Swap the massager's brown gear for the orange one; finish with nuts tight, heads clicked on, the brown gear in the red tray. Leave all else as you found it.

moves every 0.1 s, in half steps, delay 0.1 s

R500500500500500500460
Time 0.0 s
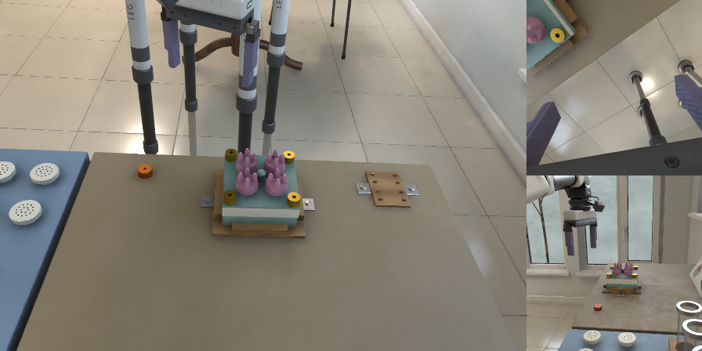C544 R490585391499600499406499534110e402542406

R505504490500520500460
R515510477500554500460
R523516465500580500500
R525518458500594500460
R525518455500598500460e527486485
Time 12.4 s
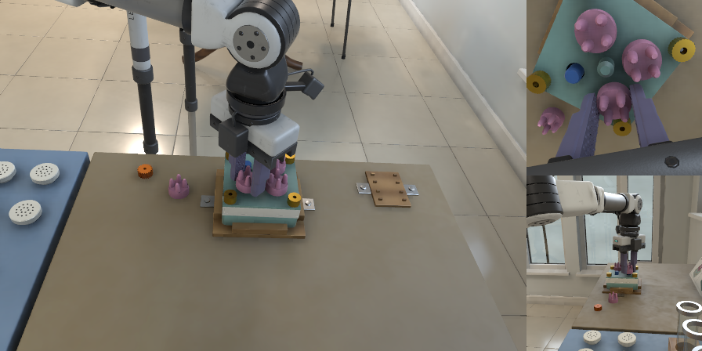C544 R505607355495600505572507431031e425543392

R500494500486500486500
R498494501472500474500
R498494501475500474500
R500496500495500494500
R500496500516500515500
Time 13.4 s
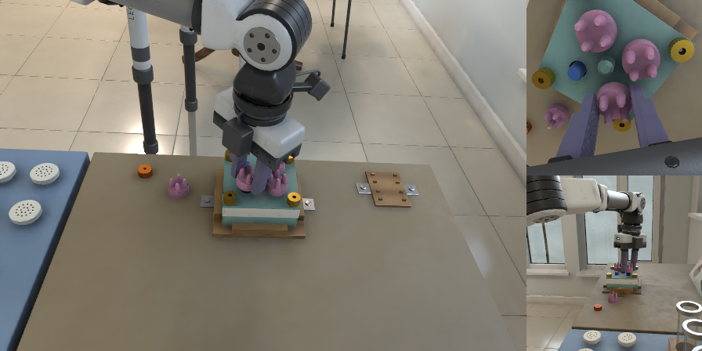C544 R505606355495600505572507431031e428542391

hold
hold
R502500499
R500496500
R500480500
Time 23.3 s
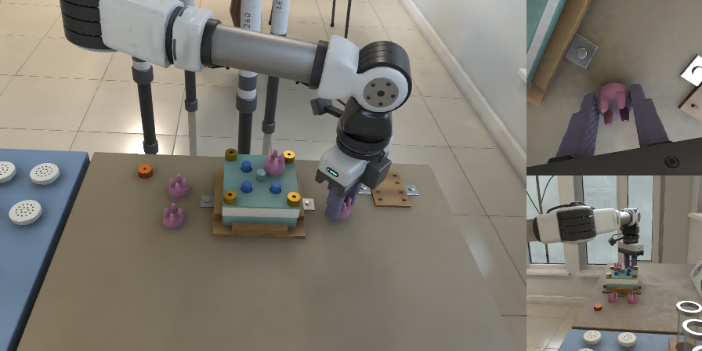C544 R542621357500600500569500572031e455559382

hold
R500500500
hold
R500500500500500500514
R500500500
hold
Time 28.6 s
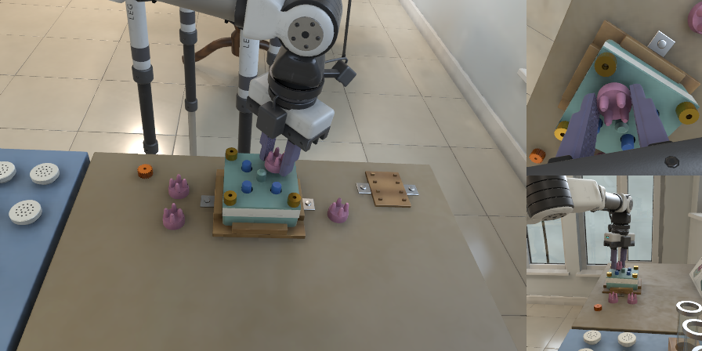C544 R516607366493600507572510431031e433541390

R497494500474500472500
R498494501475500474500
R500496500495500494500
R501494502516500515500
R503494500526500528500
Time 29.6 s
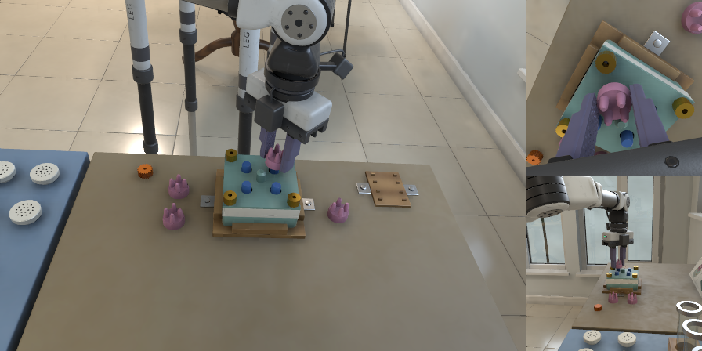C544 R516605366498600501572502431031e431540391

hold
hold
R500482500
R504464502
R527456504e521490497
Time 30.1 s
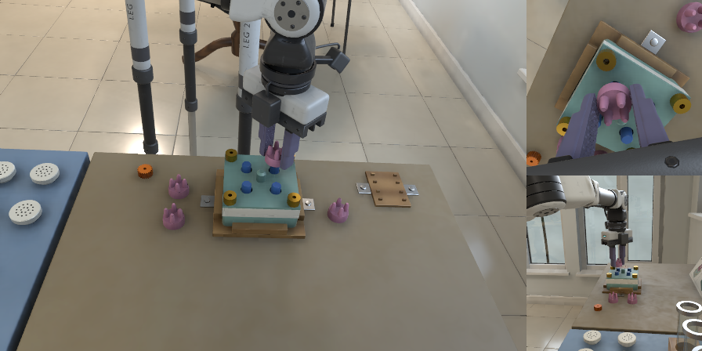C544 R516603366500600500572500431031e429539392

R555466509e545512482
R580482514e568528471
R594498515
R591524514
R577550513
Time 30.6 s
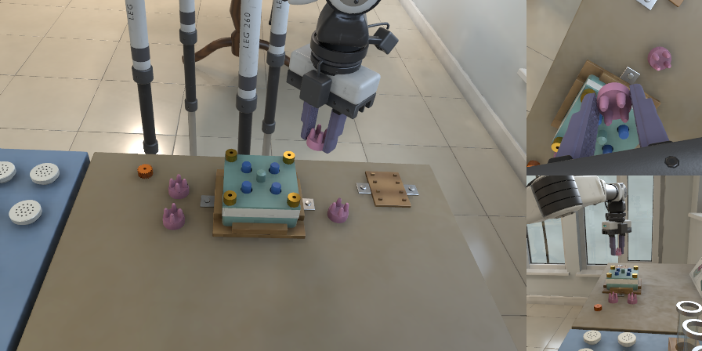C544 R533597369500600500572500431031e442541388

R548576507
R520590502
R503586500
R498570501
R500548500
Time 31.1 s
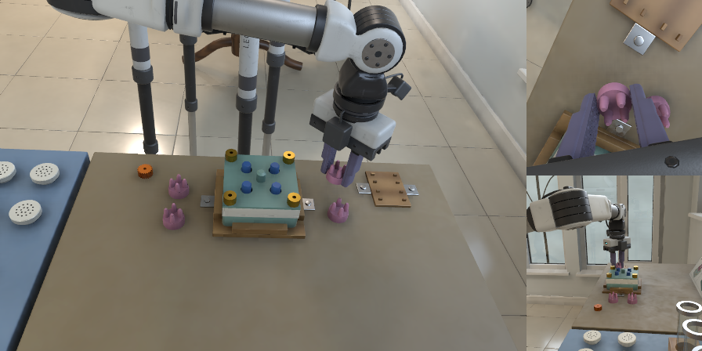C544 R541617370500600500572500431031e452549384

R500532500
R500516500
hold
hold
R500502500500500500514
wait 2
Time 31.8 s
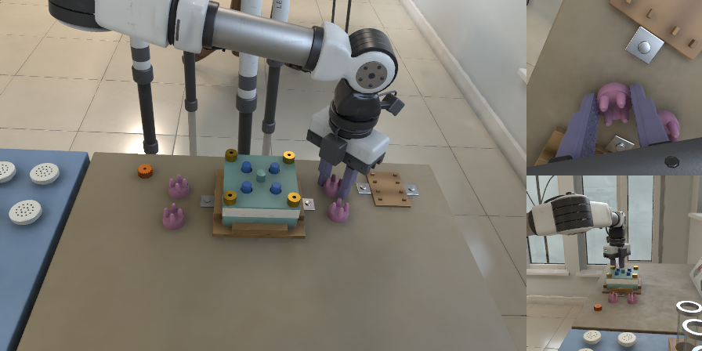C544 R542622370500600499572500431031e452553384

hold
hold
hold
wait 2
R500470500
R499438498500502500500
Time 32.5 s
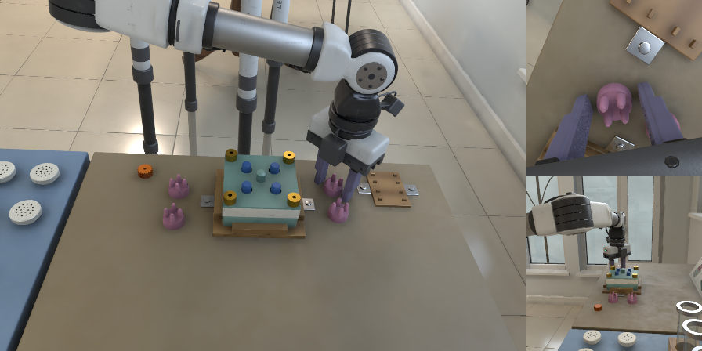C544 R542623370500600500572500431045e452553384

R497418500500516500500
R490418501502530499482
R463436503502538499500e464466513
R437458506500540500500e439474515
R423478508501536502500
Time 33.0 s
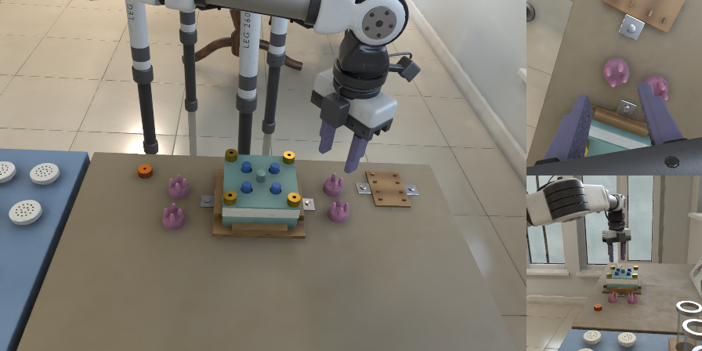C544 R539605370501600500559499419045e449543386

R427488507501530502500
R443494507501522502500
R461498504501516502500
R480500501
hold
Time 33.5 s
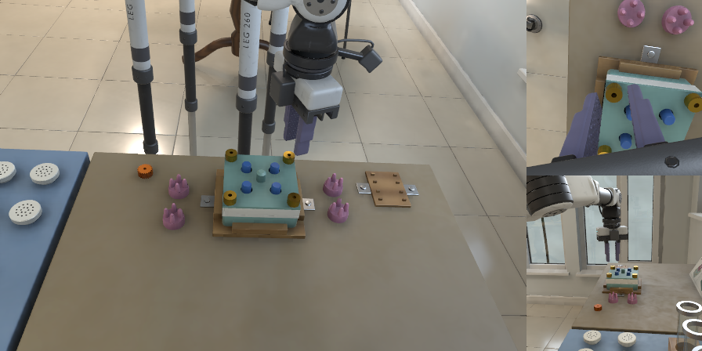C544 R522602372500600500537500407027e433539390

R498500501500500500500
hold
hold
R502516499
R500532497
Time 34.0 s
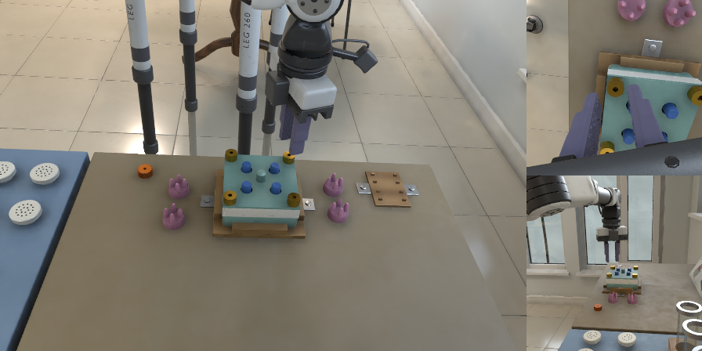C544 R521602372500600500536500407027e432539391

R500538497
R500532500
R500518500
R500506500
hold
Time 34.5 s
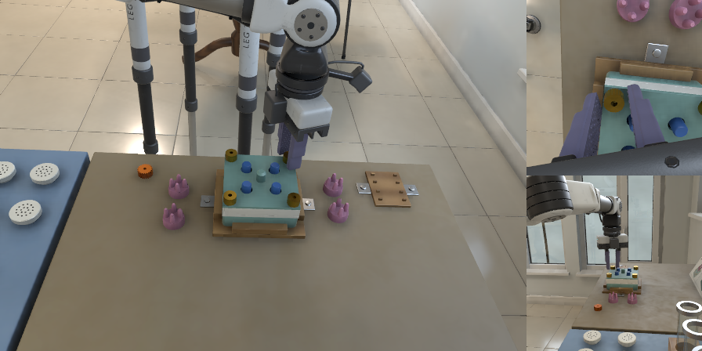C544 R521609372500600500536500407027e433542390

R500500500500500500485
hold
hold
hold
hold
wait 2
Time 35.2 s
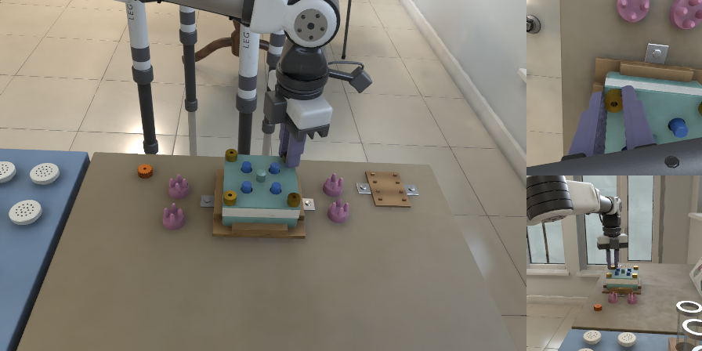C544 R521609372500600500536500407016e433542390

R502500499500500500495
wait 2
R499500498500452500500
R499500498499402498500
R499500498499378498500
R500500500499376498500
R502500499499376498500
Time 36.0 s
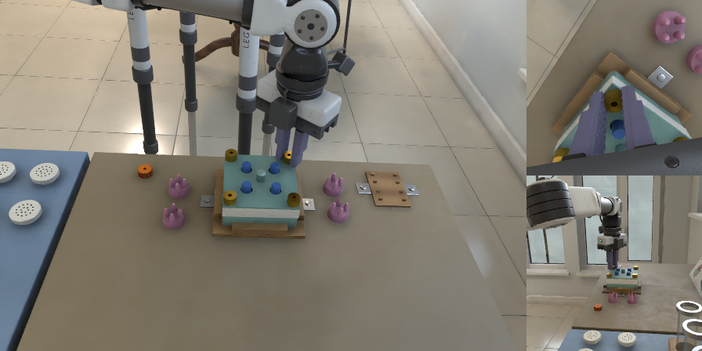C544 R521609372500600500586500449016e432546389

R502500499499376498500e499530493
R500500500499376498500
R499500498499376498500
R499500498499376498500
R499500498500378497500
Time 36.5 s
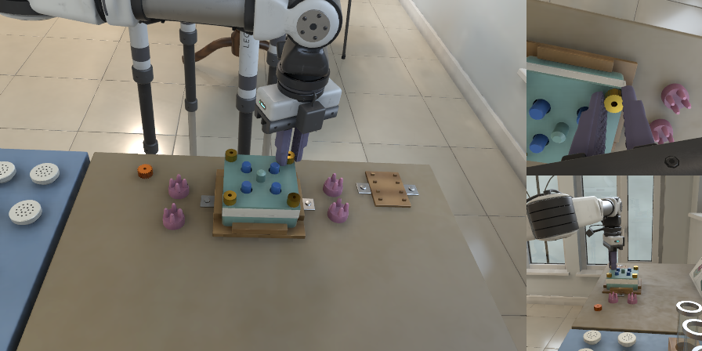C544 R521609372499600500584501554016e432552387

R500500500500378497500
R500500500500376497500
R499500498499376498500
R499500498499376498500
R499500498499376498500e500524497
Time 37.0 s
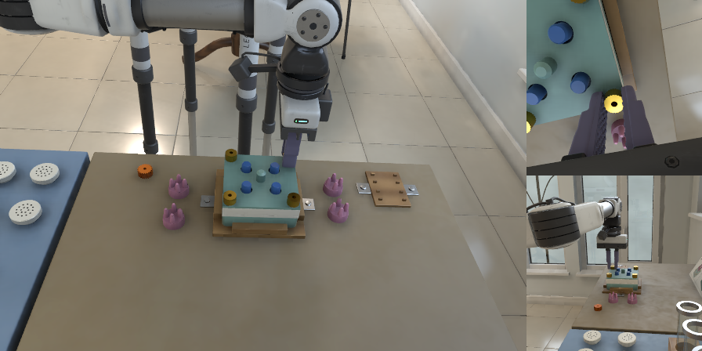C544 R521609372500600500490500600016e432557386

R499500498499376498500
R499500498500378500500
R499500498500378500500
R499500498499376498500
R499500498499376498500
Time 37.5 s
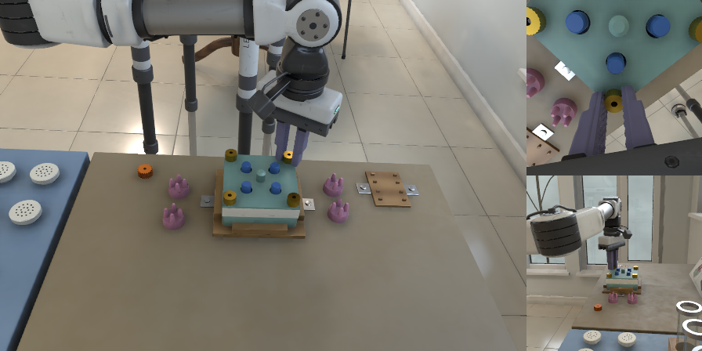C544 R521609372500600500407500536016e433561386

R499500498499376498500
R499502498499376498500
R499502498499376498500
R499500498499384498510e502516499
R499500498500414500508
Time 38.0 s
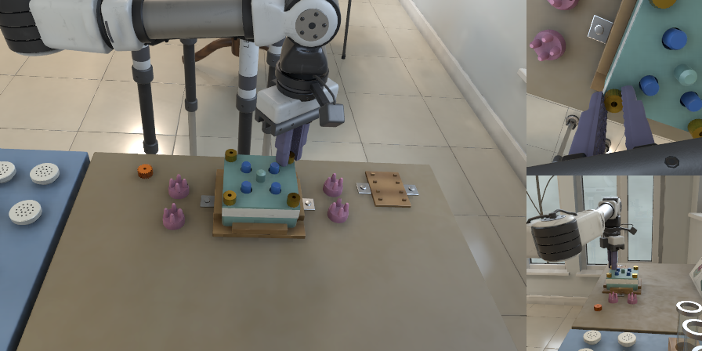C544 R521609372500600500419500441016e433563386

R499502498500450500500
R499502498500480500500
R499500498500494500500
hold
R501500502
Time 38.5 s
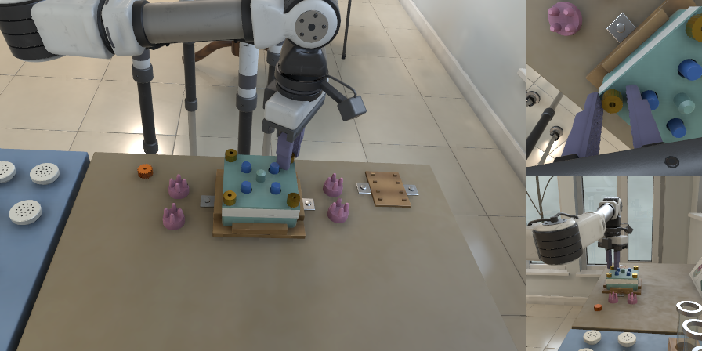C544 R521609372500600500452500412024e433565385

hold
hold
hold
R500500500500550500500
R500500500500598500500
R500498500500622500500
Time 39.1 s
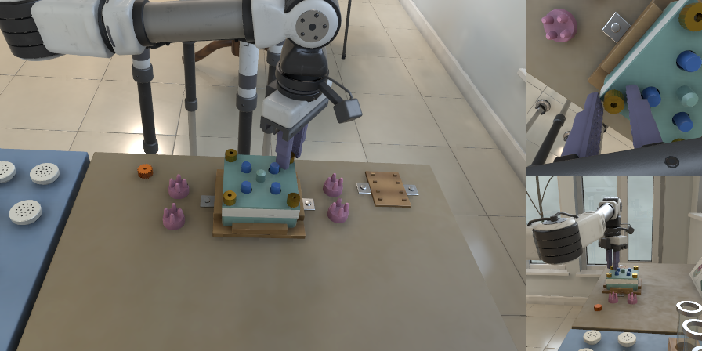C544 R521609372500600500433500426024e433565385

R500498500500624500500
R500500500501624502500
R500500500501624502500e503494500
R500500500501624502500
R500500500500624500500
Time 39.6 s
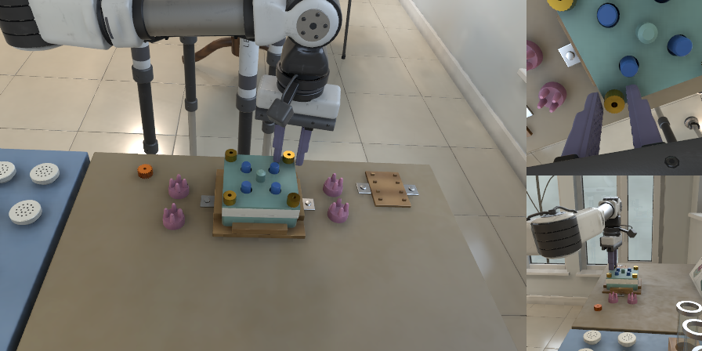C544 R521609372500600500403500526024e433562386

R500500500500624500500
R500500500500624500500
R500500500501624502500
R500500500501624502500e498490501
R500500500500624500500
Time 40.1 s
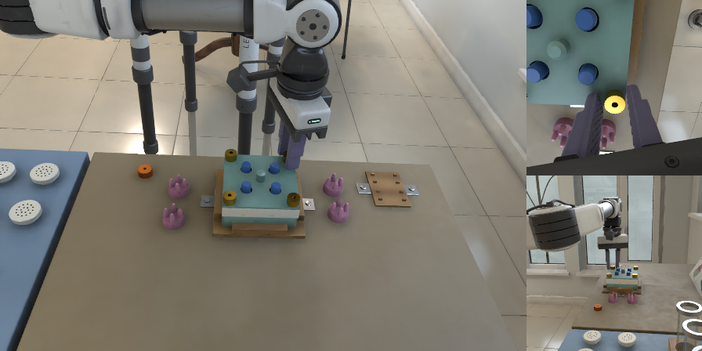C544 R521609372499600500481500598024e432558386

R500500500500624500500
R500500500500624500500
R500500500501624502500
R500500500501624502500e500484503
R503498500500624500500
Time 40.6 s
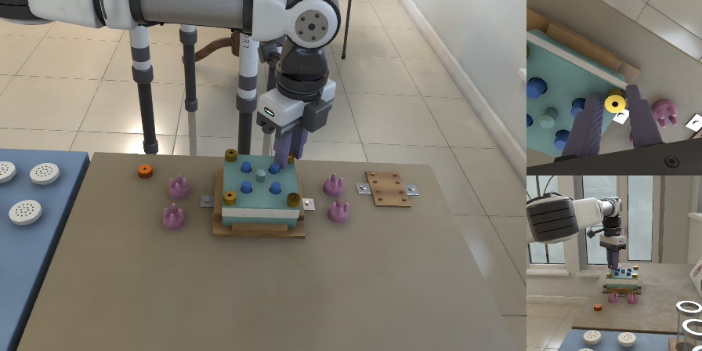C544 R521609372500600500579500561024e432554387

R503498500500624500500
R500500500501624502500
R499500498501624502500
R500500500500624500500e500480506
R500500500500624500500
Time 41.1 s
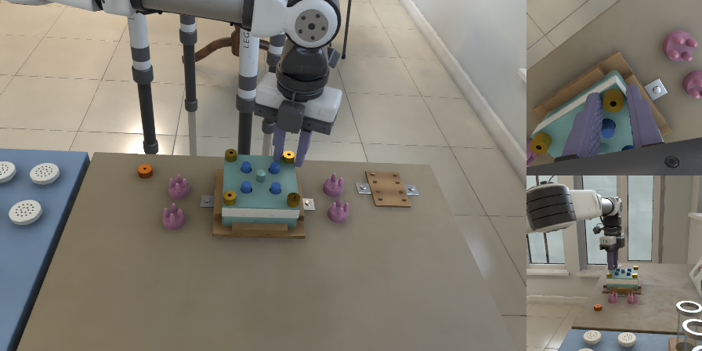C544 R521609372500600500590500456024e432548388

R500500500501618502487
R500498500501586502500
R500500500500550500500
R500500500500522500500
hold
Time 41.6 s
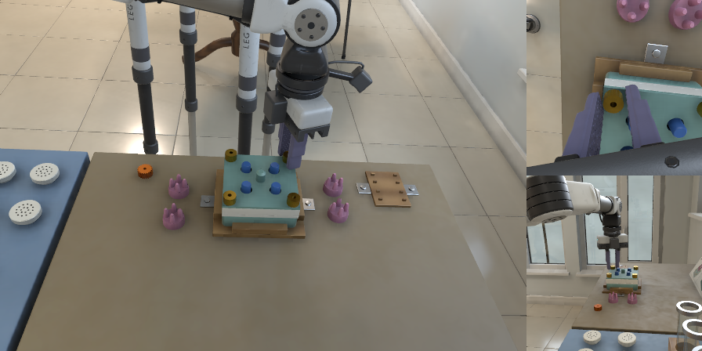C544 R521609372500600500535500406017e433543390

R502500499500500500500
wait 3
R500500500500450500500
R500500500499400498500
R500500500499378498500
R500500500499376498500
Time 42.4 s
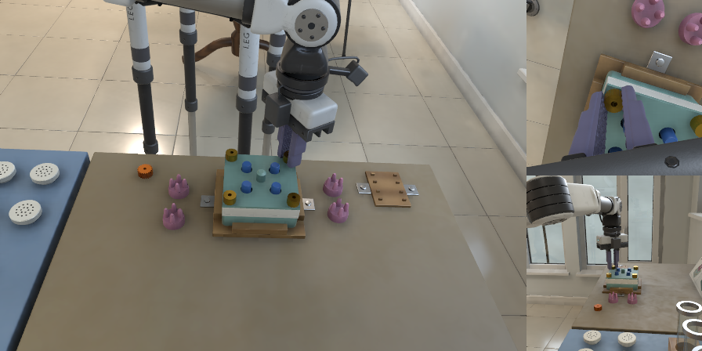C544 R521609372500600500563500422016e433545389

R500500500499376498500e496532493
R500500500499376498500
R500500500499376498500
R500500500499376498500
R499500498500376497500
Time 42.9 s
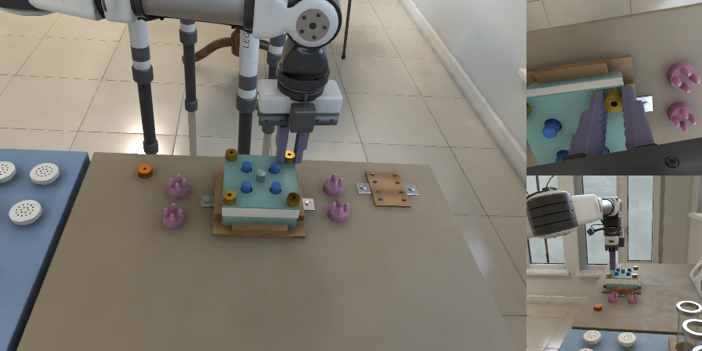C544 R521609372500600500598500522016e432551387

R499500498500376497500
R500500500499376498500
R500500500499376498500
R500500500500376500500e502524496
R499500498500376500500
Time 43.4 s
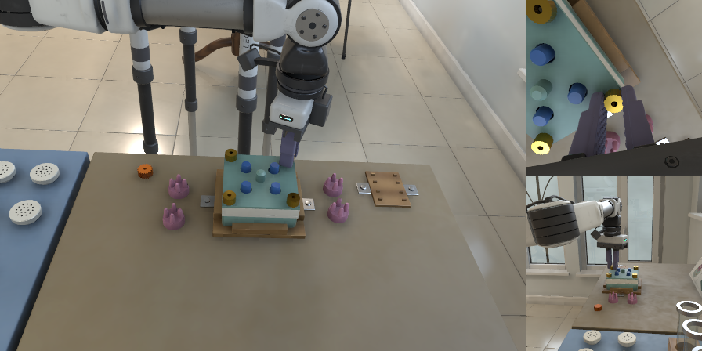C544 R521609372500600500524500597016e432556387

R499500498499376498500
R499500498499376498500
R499500498499376498500
R502500499500376500500
R502500499499376498500
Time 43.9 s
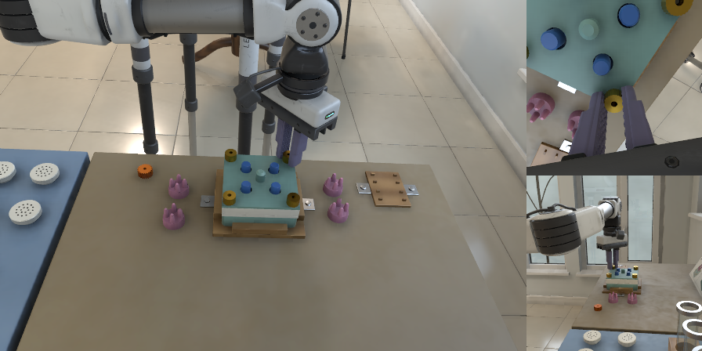C544 R521609372500600500424500565016e432560386

R499500498499376498500
R499500498499376498500
R499500498499376498500e502518499
R499500498499376498500
R499500498499382498510
